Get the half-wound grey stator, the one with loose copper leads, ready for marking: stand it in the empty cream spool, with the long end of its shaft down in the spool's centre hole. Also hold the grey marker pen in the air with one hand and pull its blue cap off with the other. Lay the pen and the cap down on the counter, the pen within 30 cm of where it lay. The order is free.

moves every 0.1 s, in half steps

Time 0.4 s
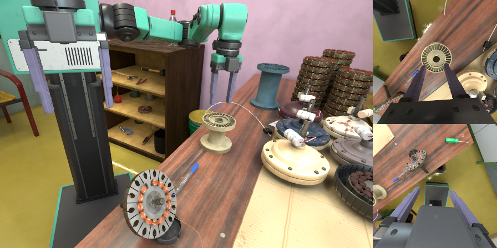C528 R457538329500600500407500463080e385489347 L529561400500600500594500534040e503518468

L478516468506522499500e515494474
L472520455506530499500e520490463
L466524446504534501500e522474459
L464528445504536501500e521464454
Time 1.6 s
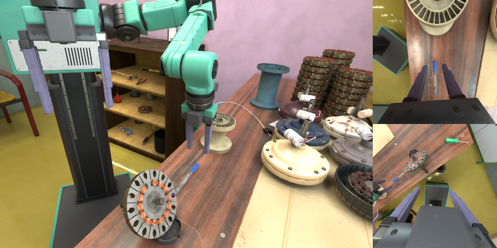C528 R457538329500600500407500463080e385489347 L512586369506599513591500458038e510494430

L486520481499516502500e491486463
L491508492499508502500e494492479
hold
L497498501
hold
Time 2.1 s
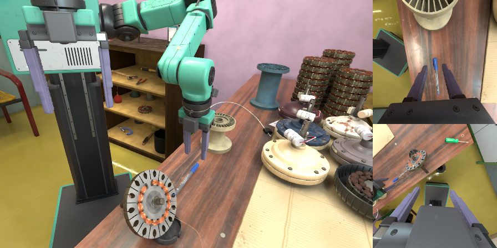C528 R457538329500600500407500463080e385489347 L511588367506599513589500454038e509492425

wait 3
L496496502
hold
L496496502
hold
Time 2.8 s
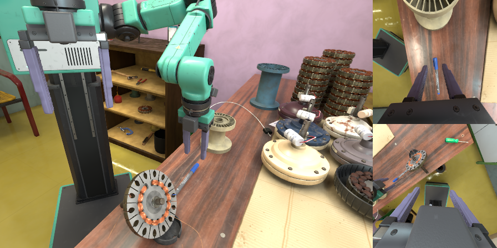C528 R457538329500600500407500463080e385489347 L511587367506599512589500454038e509492426

hold
L499508502
L499518502e495496482
L500532500e492492473
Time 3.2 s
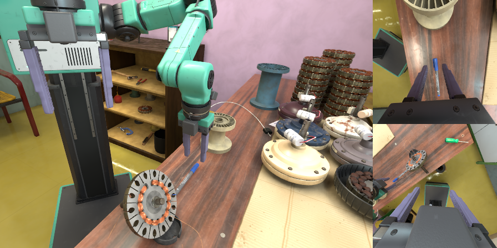C528 R457538329500600500407500463080e385489347 L511590367506599513589500454038e509492424

L500542500498500499500
L500542500e494506472
L500534500498502499500e491500470
L499520502e493500478
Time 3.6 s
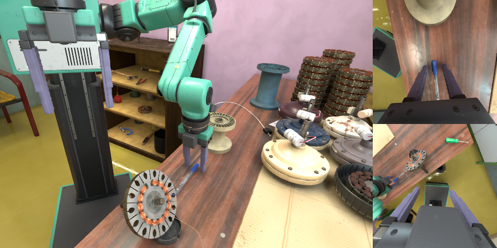C528 R457538329500600500407500463080e385489347 L511599367507599512588500453038e507492418

L497510501
hold
L499498502
L499498502500500500462
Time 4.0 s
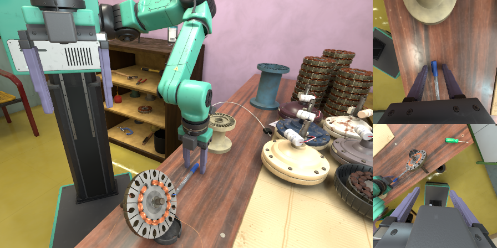C528 R457538329500600500407500463080e385489347 L511600367507599512588500453038e507492417

hold
hold
hold
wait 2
R498502506499498497460 L497496501500502500500
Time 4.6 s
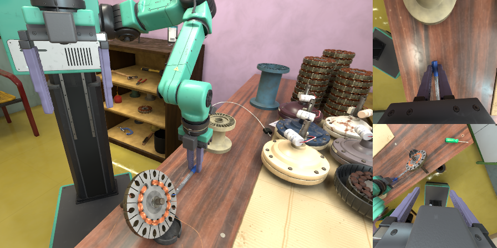C528 R457538329500600500407500463080e385489347 L511600367507599512588500453014e507492417

R502506508499494494460 L497492501498508499500
R504512512496486492463 L499488502498516499500
R507518519495480489500 L499486502498522499500
R511524524494476484500 L499482502498528499500
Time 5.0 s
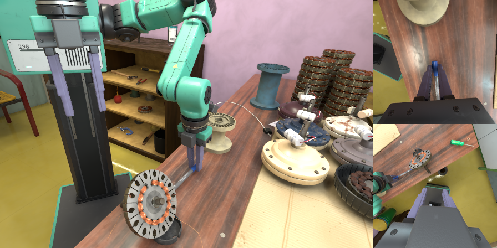C528 R458541332505600498411504454038e382490345 L511598367508599510582499443014e507491419

R516526527493472481500 L497478501497532501500
R514528529493472481500 L497478501497536501500
R514528529493472481500 L498478499498536499500
R516530530493470481500 L499478497498534499500
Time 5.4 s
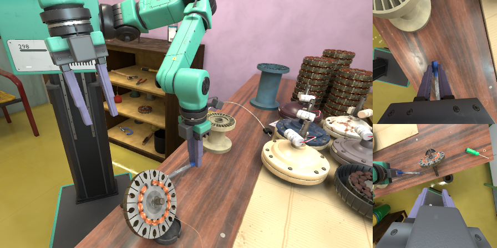C528 R462547338520598495424513436038e375494341 L511594366510599506565498424014e508490423

R516528530493470481500 L496478495497534501500
R516528530493470481500e479516491 L494476491497536501500
R514528529493470481500 L491476489498536499500
R513528530493472481500 L490476486498534499500
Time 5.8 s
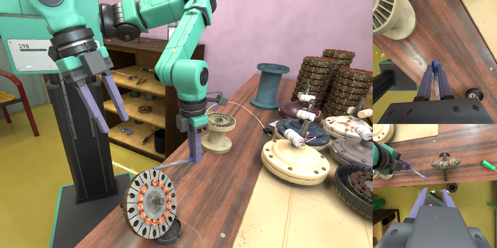C528 R466554344534594497443518420038e371498339 L510589365511599501542496409014e508488426

R515528532493472481500 L489476483497534501500
R515528532493470481500 L488476482497534501500
R515528532493470481500 L488476482496534499500
R513526530493470481500 L489478483496536499500
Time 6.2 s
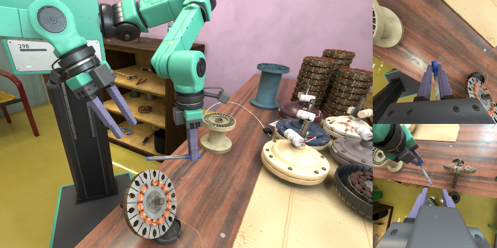C528 R470561351547588501465520408038e368505338 L508584360511599496517494402014e508487427

R513526530492472483500 L488478485497534501500
R513524528492476483500 L489480488498528499500
R511518524496480485500 L492484490498522499500
R506512516497484491500 L494490494500514500500
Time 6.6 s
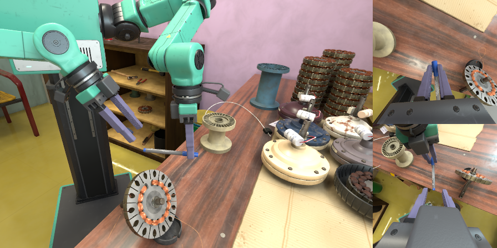C528 R473566357557582507485518403038e366510338 L507580357510599492494492400014e508486428

R502506511497490493500 L495494497500506500500
hold
L497496501500502500500
R497500501
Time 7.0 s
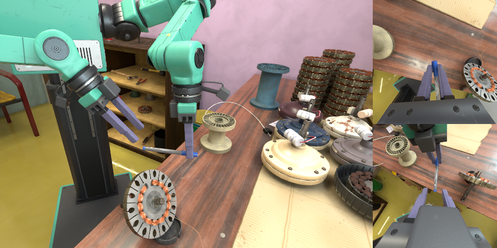C528 R474567358559580509490518402038e366512338 L506580357509599492491493401014e507486428

hold
hold
hold
R497496501
R496496502
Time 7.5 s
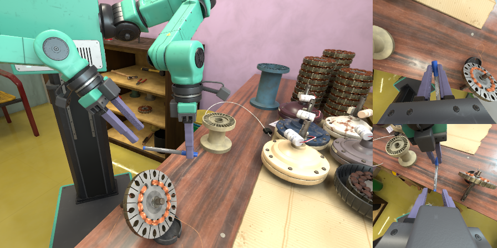C528 R474567358559580509490518402038e366512338 L506580357509599492491493401014e507486428

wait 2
R497498501
hold
R499500502
R503506502
R511514502
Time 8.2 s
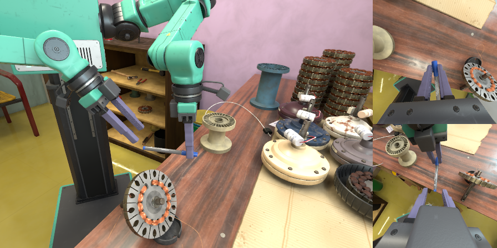C528 R474568358559580509490518402038e366512338 L506580357509599492491493401014e507486428

R516522501
R519528503
R524530504501502498500e524516507
R519526503e524514507
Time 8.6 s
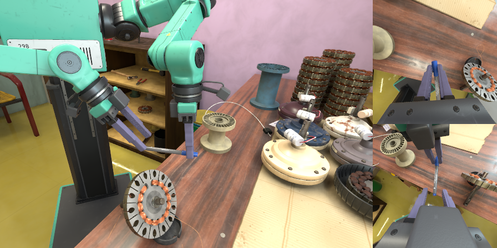C528 R478573358559580509490518402038e371515339 L506580357509599492491493401014e507486428

R512520503e518508505
R508512503498500499500e514510504
R504506501e508506503
hold
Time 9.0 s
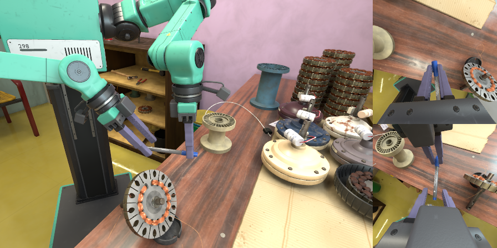C528 R481578359559580508490518402038e374517340 L506580357509599492491493401014e507486428

hold
R497498501500500500462
hold
hold
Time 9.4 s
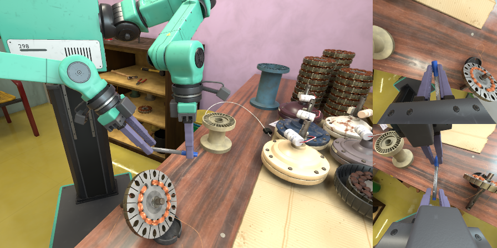C528 R481578359559580508489518402009e374517340 L506580357509599492491493401014e507486428

hold
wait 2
L499498502
L503498502
L509498501
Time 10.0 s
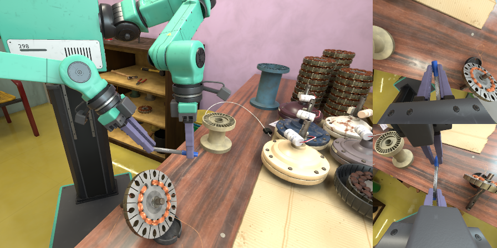C528 R482578359559580508490518402009e374517340 L507580357509599492491493401014e507486428

L514500500498500499500
L523500498
R491500503 L530500498
R486502503501500503500 L540500498
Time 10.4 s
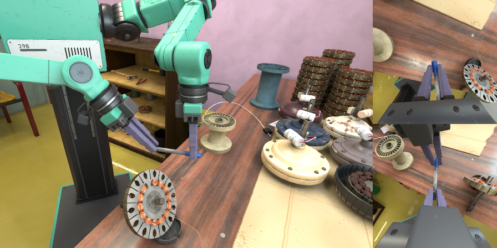C528 R483578359561579508489518402009e375518340 L510580356507599491491492401014e508487429

L549498494
L534500496
L527498499
R499498502 L519500501
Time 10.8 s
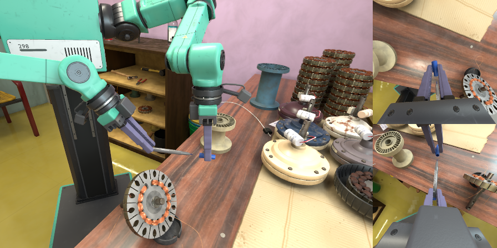C528 R481578359559580508489518402009e374517340 L518580355509599491491492401014e508488428

L512500501
hold
hold
hold
R504504505498498499500 L498502503501502498500
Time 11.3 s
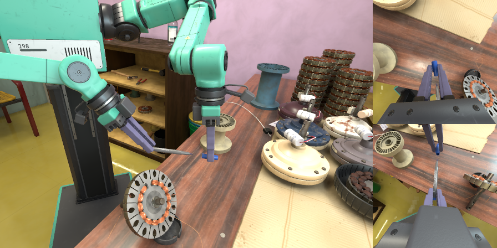C528 R482578359559580508489518402009e374517340 L519581355509599491491492401014e508488428

R514514512496494499500 L499510504501508498500
R527528520489488498500 L503524507504516498500
R539540528486482496500 L507536507505520496500
R547550531484478494500 L507544507504524493500
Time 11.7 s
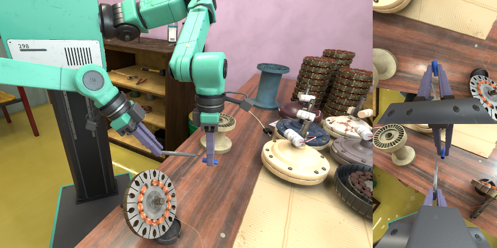C528 R488584363560580508498511401009e380520342 L520586356511599493480495402014e508490426

R548554532484478494500 L506546509504526493500
R539550528486482496500 L504544508504522493500
R526542519488488497500 L503538507503514495500
R512532511492494497500 L499528504
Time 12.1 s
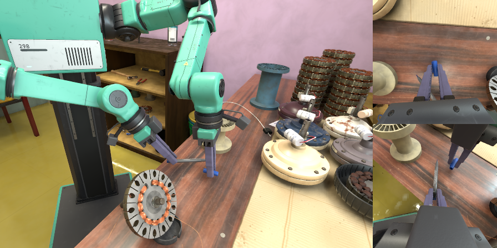C528 R496594368561579509511502401009e390526349 L522595358514599495466500406014e508492421

R501524506 L497520501500502500500
R499514502 L496512502
R497508501 L497504501
R497502501 L499502502
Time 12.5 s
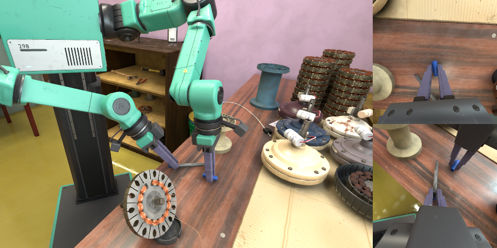C528 R497599369561579508513500401009e391529351 L522600358514599495464500407014e508494420

R497500501500500500525 L499500502500500500520
hold
hold
hold
